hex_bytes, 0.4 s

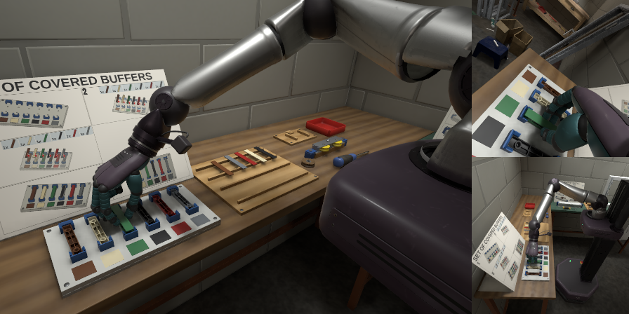R -205 369 452, -3 100 -3, -78 -4 -62, 10, tips 15 34 124, 24 59 125, 6 59 125, -10 42 56, -22 42 51. Base. Camera 398, 3 45 89, 100 -6 0

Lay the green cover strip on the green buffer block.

8007FA823800800800E817EE74B83580E85E81A8068588208017F47FF800800800800800800
